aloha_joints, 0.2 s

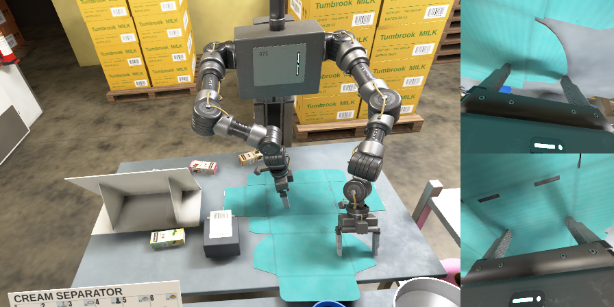R joints 81 9 -106 88 -61 -7 80, 493 -13 796, 1 20 -98, -100 4 0, 110. L joints 78 13 -106 50 -41 -16 126, 761 183 798, 53 -3 -84, 1 100 -3, 102. Torso joints 732. Base. Camera 1298 -146 1685, -77 -7 -63, -1 100 -9
[1.355, 0.229, -1.856, 0.877, -0.716, -0.281, 2.198, 0.93, 1.409, 0.149, -1.846, 1.541, -1.065, -0.119, 1.404, 1.00, 0.732, 0.000, 0.000, 0.000]

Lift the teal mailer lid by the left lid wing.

[1.372, 0.230, -1.840, 0.894, -0.742, -0.277, 2.209, 0.91, 1.385, 0.146, -1.857, 1.522, -1.041, -0.132, 1.385, 1.00, 0.731, 0.000, 0.000, 0.000]
